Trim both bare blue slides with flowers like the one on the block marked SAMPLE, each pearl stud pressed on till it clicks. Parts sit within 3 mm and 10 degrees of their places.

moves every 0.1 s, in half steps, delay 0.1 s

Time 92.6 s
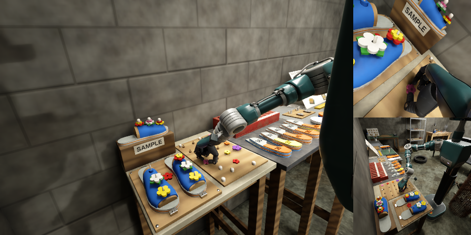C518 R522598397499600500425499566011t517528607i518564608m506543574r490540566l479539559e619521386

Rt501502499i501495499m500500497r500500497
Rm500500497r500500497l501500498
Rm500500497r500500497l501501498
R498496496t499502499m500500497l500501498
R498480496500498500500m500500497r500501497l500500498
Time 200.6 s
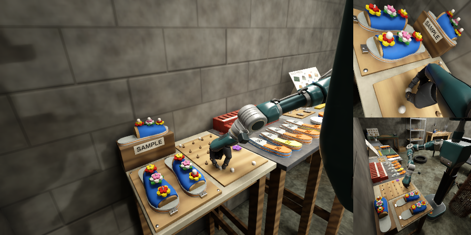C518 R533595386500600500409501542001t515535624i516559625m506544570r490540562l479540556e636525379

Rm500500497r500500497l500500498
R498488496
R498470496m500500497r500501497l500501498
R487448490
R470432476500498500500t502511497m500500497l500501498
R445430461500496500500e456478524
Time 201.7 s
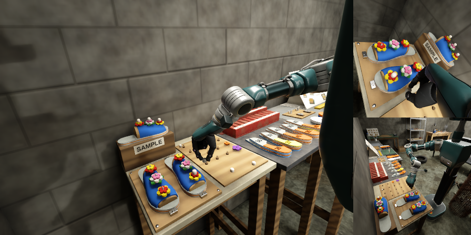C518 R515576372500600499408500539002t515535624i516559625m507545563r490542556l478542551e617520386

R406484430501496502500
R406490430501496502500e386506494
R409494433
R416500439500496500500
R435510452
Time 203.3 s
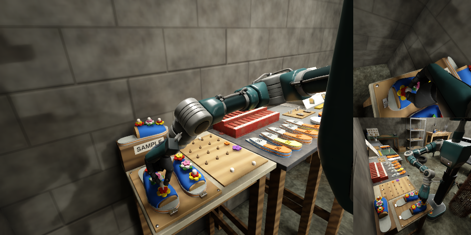C518 R482578349500600499406500535002t515535624i516559625m507545563r490543556l478542551e578527383

R499512498
R499512498
hold
hold
Rt502512496
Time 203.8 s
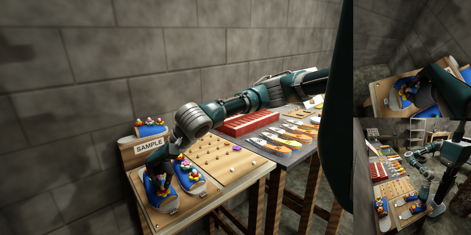C518 R482580349500600499406500535001t515535624i516559625m507545563r490543556l478542551e578528382

R501504497t503522491i504479491m500500501r500499501l501500501
R501510497t505534483i506468483
R500514496t506535481i505465480
R500518496t509534482
R502522499t513533483m500500499r500501499l500500499
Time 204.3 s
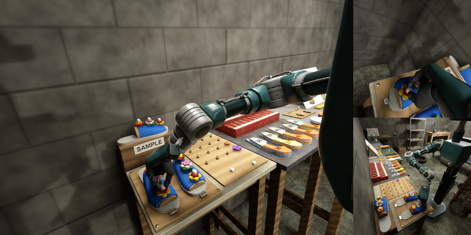C518 R482580348499600499406499534000t509539622i519558625m507545564r490542557l479542552e578529382

R503526501t515533483i505467482
R503530503501500497500t512533483i506467481e502506499
R497500499500500500500
hold
hold
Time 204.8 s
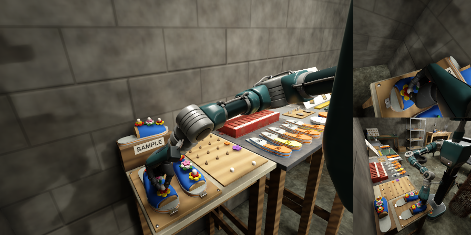C518 R482580348498600500406499534000t506539622i517557624m507545563r490543556l478542551e578528382

hold
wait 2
R502504499t513527486i505472483
R502498499t512519492i504480489m500500502r500499502l500499501
Rt510501500i500497498m500499504r500499504l501499503
R502494499t508489503i498509501m500497508r500496507l501498507
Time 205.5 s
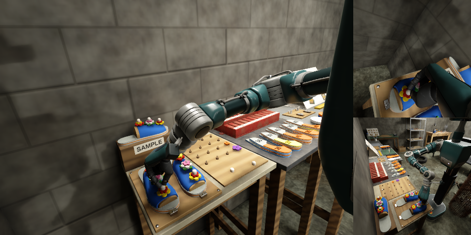C518 R481580348498600499406499534000t506543621i517553623m507545563r490543556l478541551e578528382

R503484501t508487504i498511502m499499509r500498508l500499505
R506478499t508486503i498513503
R530474513500502500500t503493501i499505501l500500502
R557476530t501497500i500502500m500500502
R582486542502504499500r500500501
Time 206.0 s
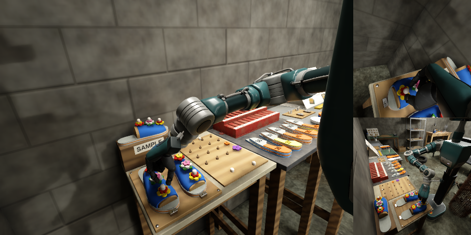C518 R484576349499600499406499535011t516528624i515565626m506544573r490540565l478540557e580526384

R592494545l500500501
R595504546499504498500
R593506547e611484504
R593510548499504498500e612482496
R593512548e613484487
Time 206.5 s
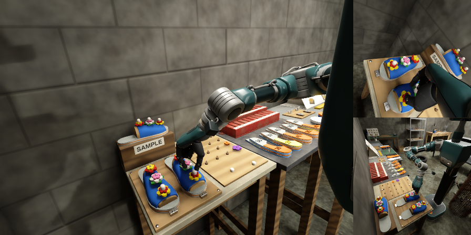C518 R506575361499600499407499537011t515528624i515565625m506543575r490540566l478539559e606524387

R593518547501504497500e612486481
R593520547
R590524546499504498500
R589528544
R578534538
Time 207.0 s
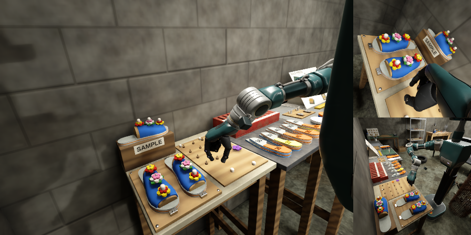C518 R530579374500600500408500540011t515528624i515565625m506543575r490540566l478539559e634520381

R564540531502502499500
R537540519
R517538508
R503524501
hold
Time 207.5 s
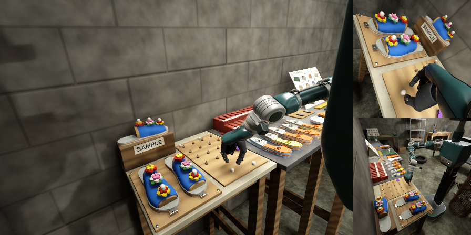C518 R544589381500600500409500541011t515528624i515565625m506543575r490540566l478539559e647520374

R498498496
hold
hold
hold
R497510497
R496520495e493504503
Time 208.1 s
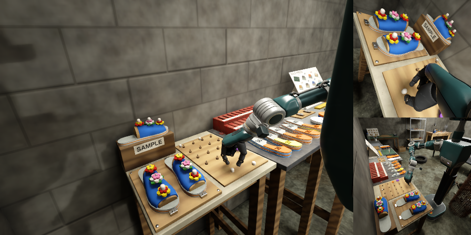C518 R544590381500600500409500541011t515528624i515565625m506543575r490540566l478539559e647521374

R496526495
R497522497
R498518496
R501510497
hold
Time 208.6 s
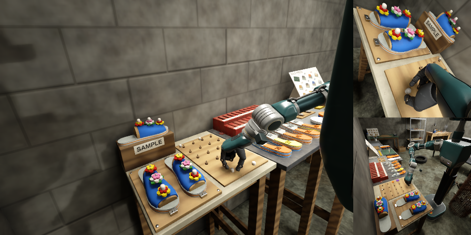C518 R543595381500600500409500542011t515528624i515565625m506543575r490540566l478539559e645523375

R499500498
hold
Rt500505500i500496500
hold
Ri500496500
Rt499504500i500495500
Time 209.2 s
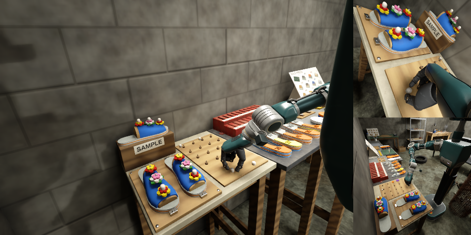C518 R543596381500600500409500542007t515531624i515563625m506543575r490540566l478539559e645523375

Rt499504500
Rt500504500i501495500
Rt501503499i501497499m500500499
Rt501507497i501493497m500500497r500500498l501500499
Rt501511496i501489496r500500497l501500497
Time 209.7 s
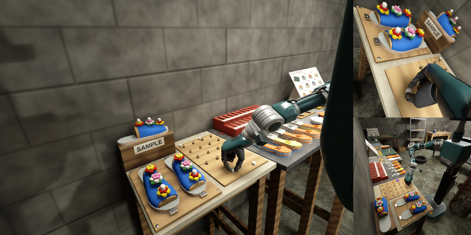C518 R543596381500600500409500542003t515533625i516559626m506543575r490540566l478539559e645523375

Rm500500497
Rt501511497i502490497m500500497r500500497
Rm500500497r500500497l500500498
Rm500500497l500501498
Rm500500497r500500497l501501498
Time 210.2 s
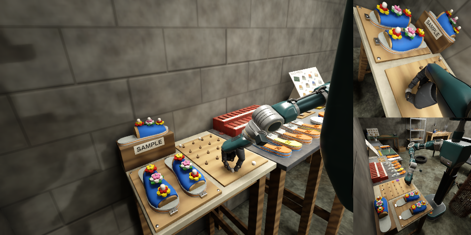C518 R543596381500600500409500542001t515534624i516558625m506544570r490540562l479540556e645523375

Rm500500497r500500497l500501498
R498490496
R498472496m500500497r500501497l500500498
R486450493
R467436489
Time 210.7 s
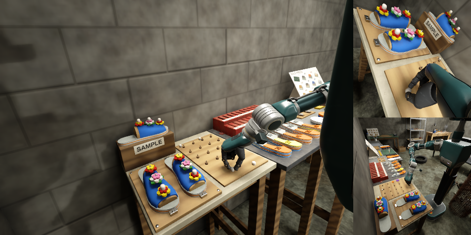C518 R543593381500600500409500542001t515535624i516558625m506544566r490540558l479541553e646522375

R439434481500498500500m500501498r499501499l500501499
R418440473e426490539
R405450468499496498500e407494543
R400458467t502510497r500502499e397496539
R398466466500496500500e393502530
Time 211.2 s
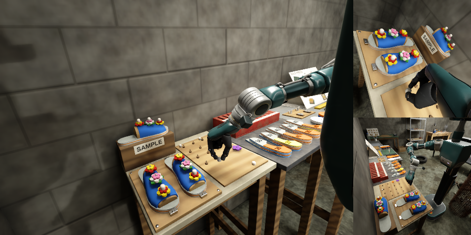C518 R528578376500600500408500540002t515535624i516558625m506545563r490541557l478542551e631519383

R397470465e390500522
R394476464e386502515
R394480464501498502500e387504506
R394484464501496502500e388500499
R395486465
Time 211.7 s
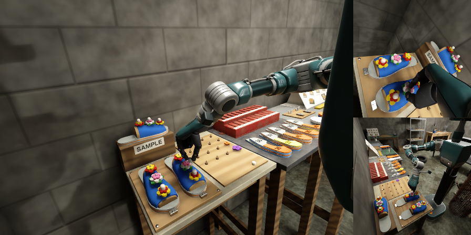C518 R502572368500600499407501538002t516534624i516558625m506545563r490543556l478542551e603519388

R400490467500496500500
R407494469
R428504475
R458518484
R483522492
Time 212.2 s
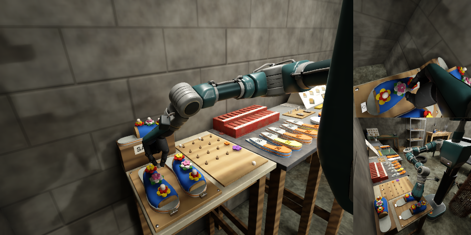C518 R478570360501600499406501535002t516534624i516558625m506545563r490543556l478542551e578520384

hold
R499504498
hold
hold
R501500497
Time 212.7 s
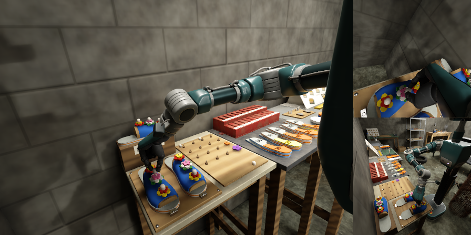C518 R476573359500600499406501535002t516534624i516558625m506545563r490543556l478542551e576522383

R501506497
R501510497
R499512498
R499512498
R501512497
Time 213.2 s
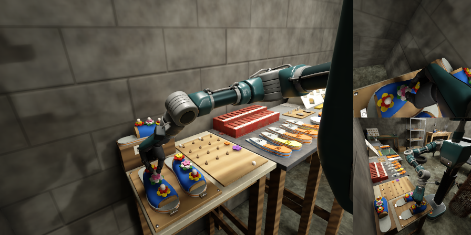C518 R476575360500600499407500536002t516534624i516558625m506545563r490543556l478542551e576523383

R501510497
hold
hold
R499500498
hold
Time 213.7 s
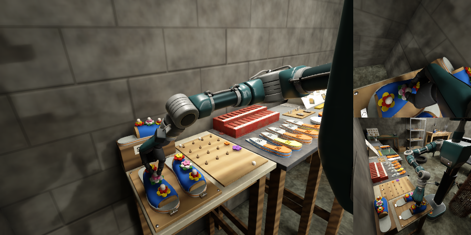C518 R476576359500600499407500535002t516534624i516558625m506545563r490543556l478542551e577524383

hold
hold
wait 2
R498502496t502518493i503482493m500500501r500500501
R498508496t503530486i505471485l500500501
R501512497t504536481i506466480
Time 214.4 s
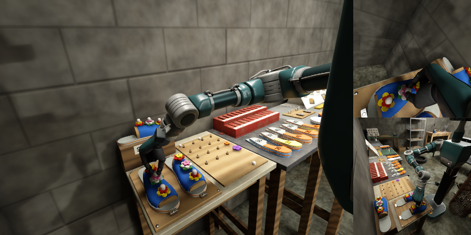C518 R476576360500600499407500536001t516535624i517558625m506545563r490543556l478542551e576524383

R501516497i506465480
R501522497t506535482m500500499r500500499l500500499
R501526497
R502528499501500497500t505535482
R497502499500500500500
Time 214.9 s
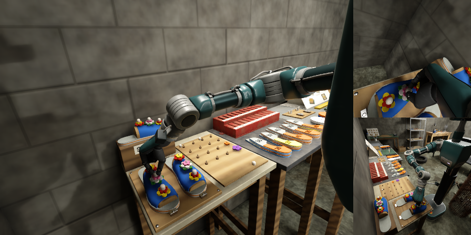C518 R476576359499600499406499535000t515535624i516557625m506545563r490543556l478542551e576525383

R499500498499500498500
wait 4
Rt505535483i507469482
R501502497t502518493i503484493
R501498497t500499500i500500501
R501496497i500501500
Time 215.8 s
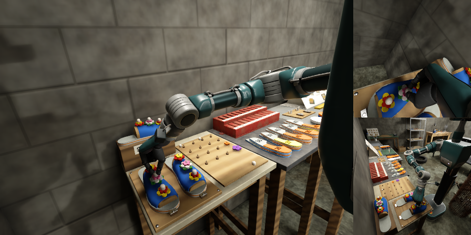C518 R475576359499600499406500535000t515535624i516556625m506545563r490543556l478542551e577525383

R502494499502500499500t500498500i500501500
R502484499t500498500i500501499
R509472500t500499500i500499499
R537472510t500494500i499505500m500500502r500499502l500499501
R570480519500502500500i499506500m500498504r500500504l501499504
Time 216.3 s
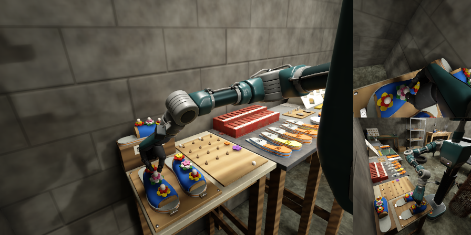C518 R476573360500600500406500535004t514533624i516559625m506545563r490543556l478542551e577523383

R594490529m500499507r500499504l501497504e593486522
R602496529i500503500m500500504r500498506l501499505
R605500530499502498500m500500502r500498505
R605504530m500500502r500499505l500500503
R603506531499502498500r500500502
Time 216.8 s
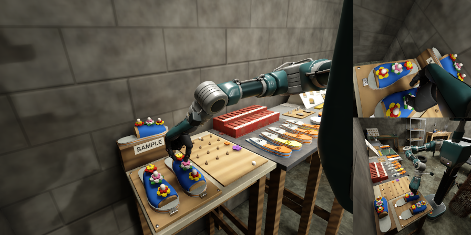C518 R499570367500600500407500537012t514528624i515565625m507544569r490540563l479539557e600520388

R605510530499502498500m500500502r500500502l500500502e616488486
R605512530m500500502e617482479
R603512531500502500500m500500502
R603514531500504500500m500500502
R603516531m500500502
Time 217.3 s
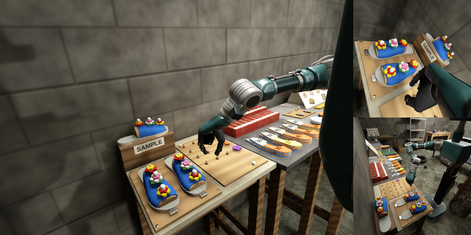C518 R526573375500600500408500538012t514527624i516565625m507543572r490540566l478539559e630518383

R602520529501502497500m500500502
R602522529
R602528529500502500500
R598532529500504500500
R587538525
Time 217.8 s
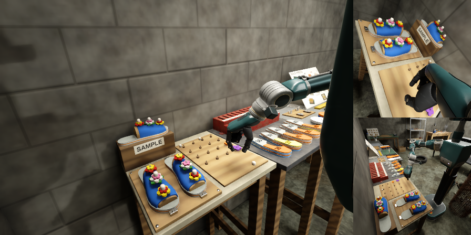C518 R552578384500600500408500540012t514527624i516565625m507543574r490540566l478539559e656514369

R571542521
R542544512
R519540505
R504524498
hold
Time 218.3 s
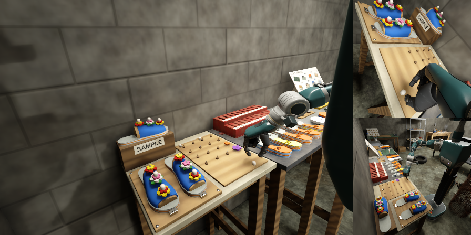C518 R567588389500600500409500541012t514527624i516565625m507543574r490540566l478539559e665513360

hold
hold
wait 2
R497510497e495500504
R494520496e492504508
R496526495e492504508
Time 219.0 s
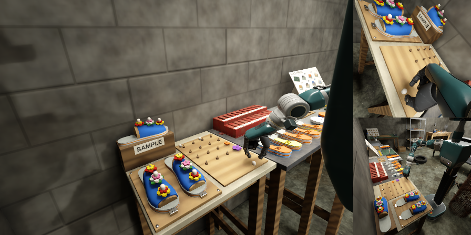C518 R567590389500600500409500541012t514527624i516565625m507543574r490540566l478539559e665513361

R498524496
R501518497
R498512496
hold
hold
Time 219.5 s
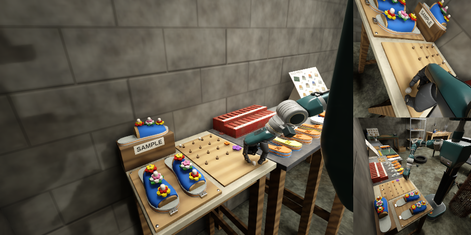C518 R567596389500600500409500541012t514527624i516565625m507543574r490540566l478539559e663514362

R499498498
Rt501503500i500497500
hold
Ri500496500
Rt500503500i500496500
hold
Ri500496500
